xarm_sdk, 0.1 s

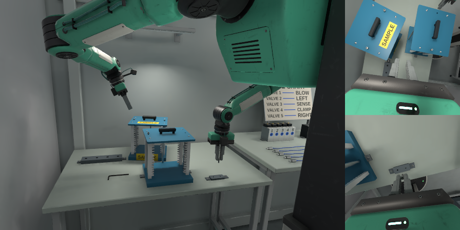R 412 -89 104, 0 0 -100, -24 -97 0, 9. L 673 278 314, -7 -40 -91, -99 13 2, 20. Base. Camera -314 464 499, 90 -38 -22, -38 -92 3
right.set_servo_cartesian([412.2, -88.9, 103.9, -179.8, 0.0, -14.1])
right.set_gripper_position(67)
left.set_servo_cartesian([673.4, 277.5, 314.1, 178.7, -24.1, -97.0])
left.set_gripper_position(158)
base.move(0.0, 0.0, 0.0)

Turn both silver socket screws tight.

right.set_servo_cartesian([420.4, -77.7, 157.2, -180.6, 0.2, -4.6])
right.set_gripper_position(0)
left.set_servo_cartesian([663.7, 274.0, 310.0, 178.8, -22.4, -87.6])
base.move(0.0, -0.1, 0.0)
